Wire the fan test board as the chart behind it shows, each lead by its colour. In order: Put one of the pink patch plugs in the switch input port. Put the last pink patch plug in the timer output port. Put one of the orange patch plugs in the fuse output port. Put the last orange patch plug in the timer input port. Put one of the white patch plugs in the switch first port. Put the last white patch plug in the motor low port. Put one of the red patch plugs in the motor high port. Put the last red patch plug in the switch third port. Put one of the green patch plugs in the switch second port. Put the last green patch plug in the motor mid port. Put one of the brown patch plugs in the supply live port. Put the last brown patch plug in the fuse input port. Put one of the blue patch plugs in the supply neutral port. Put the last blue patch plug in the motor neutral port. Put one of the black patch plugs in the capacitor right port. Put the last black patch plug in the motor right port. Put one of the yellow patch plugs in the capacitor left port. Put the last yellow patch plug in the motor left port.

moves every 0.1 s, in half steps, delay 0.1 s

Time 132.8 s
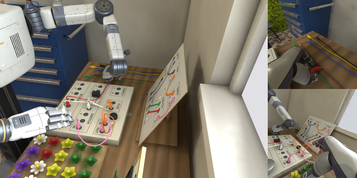C537 R437619363523583552583456534096t515488623i521606624m504606625r487607622l472604602e331616314 L477660493527585545585500447014t515474624i515433626m507456574r490459566l479461559e463577518

L500506500t500495500i501507500
L500504500t500496500i501507500
L500502500t500496500i501506500
Lt500495500i501507500
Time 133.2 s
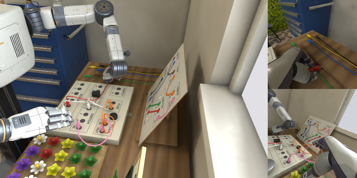C537 R437619363523583552583456534096t515488623i521606624m504606625r487607622l472604602e331616314 L477662493527585544585500447005t515468624i516441626m507456575r490459566l479461559e463578518

Lt500496499i501505498
Lt501489496i502512495m500500497r500500498l500500499
Lt502482493i503518492r500500497l500500497
Lt502479492i503519491m500500497
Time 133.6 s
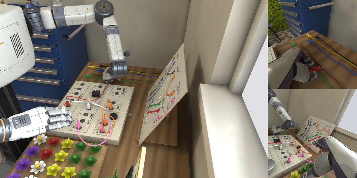C537 R437619363523583552583456534096t515488623i521606624m504606625r487607622l472604602e331616314 L477662493527585544585500447002t515467625i516444626m507456574r490459566l479461559e463578518

L500498500t504472488i505526486m500500497r500500497l501499497
L500492500497500501500t505471487i505528485m500500497r500500497
L497476496494500503500m500500497l501499498
L495456493486500508500t506471487m500500497r500500497l500500498e491470525
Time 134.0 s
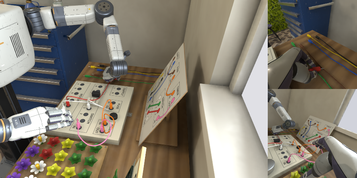C537 R437619363523583552583456534096t515488623i521606624m504606625r487607622l472604602e331616314 L477661493527586544585500447000t513465624i517445625m507456570r490459562l479460555e463578519

L492436482477498512500e487460532
L488416468467498514500m500500497r500499497l500500498
L482404454460496514500
L477400439453494515500t507471487m500500497r500499498l500499498
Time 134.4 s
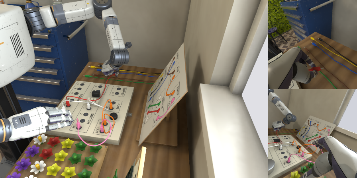C537 R437619363523583552583456534096t515488623i521606624m504606625r487607622l472604602e331616314 L476649488520593530585498448000t513465624i516445625m507456566r490459559l479460553e461571525

L473404425449490513500e481468530
L472412415449486513500
L469428407450486511500m500499499r500499499
L467446399451484514500e499500502
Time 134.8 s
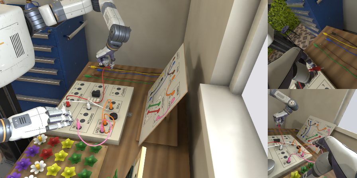C537 R437619363523583552583456534096t515488623i521606624m504606625r487607622l472604602e331617314 L470630473511599498589489456000t514465624i516445625m507456564r490458557l478459551e457564532

L464464393451484514500e505504491
L463476383453482515500e510514487
L459484381454480516500e513522480
L458488378454480518500e514528478
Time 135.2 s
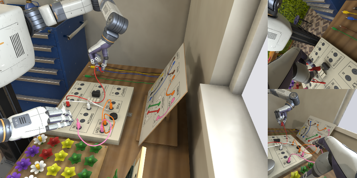C537 R437619363523583552583456534096t515488623i521606624m504606625r487607622l472604602e331616314 L462621450504594466594485470000t514465624i516445625m507455563r490457556l478459551e457565531

L459488376455478518500e515534477
L461492377457478519500e518540469
L462502384460480519500e517546470
L465518398465482517500t507470486e515548469
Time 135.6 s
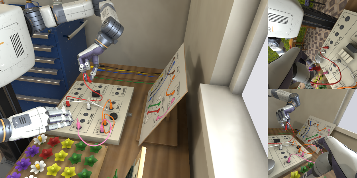C537 R437619363523583552583456534096t515488623i521606624m504606625r487607622l472604602e331616314 L454617424500580440599491488000t514465624i516445625m507455563r490457556l478459551e460571525

L473538421473484515500e512552470
L482564446482488511500e510556478
L491584472490494506500e504558484
L495596488e501556489
